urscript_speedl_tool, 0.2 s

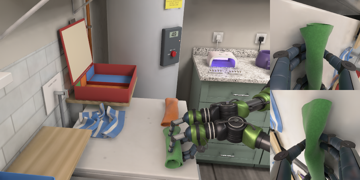R 174 596 821, -63 77 8, 77 63 -10, 19, tips 0 -19 145, 12 17 146, -12 17 146. L 160 596 718, -63 77 9, -76 -64 10, 22, tips 0 19 145, 12 -20 146, -12 -20 147. Base. Camera 628, 0 42 91, 100 -1 0

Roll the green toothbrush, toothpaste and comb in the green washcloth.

speedl(in_tool([0.000, 0.006, -0.002, -0.28, 0.02, -0.02]), a=5) # right
rq_move(202) # right
set_thumb([0.000, -0.042, 0.010]) # right
set_index([0.000, 0.035, 0.006]) # right
set_middle([0.000, 0.034, 0.005]) # right
speedl(in_tool([0.004, -0.006, -0.003, 0.22, 0.00, 0.00]), a=5) # left
rq_move(240) # left
set_thumb([0.000, 0.010, 0.003]) # left
set_index([0.000, -0.006, 0.001]) # left
set_middle([0.000, 0.000, 0.000]) # left
set_base([0.000, 0.000, 0.00])
